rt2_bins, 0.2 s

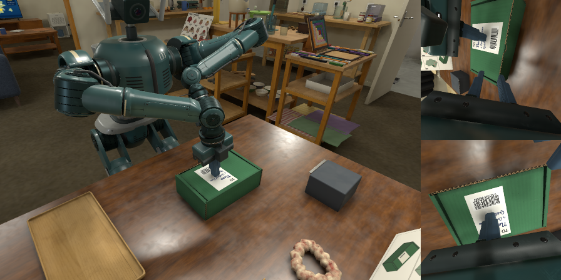R 508 -32 833, -1 13 -99, 5 99 13, 0. L 420 50 883, 65 -5 -76, -74 15 -65, 31. Base. Camera 911 -438 1314, -61 58 -54, 68 73 2

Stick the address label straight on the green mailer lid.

0 127 128 125 128 128 128 255 131 160 138 137 146 118 179 128 128 128
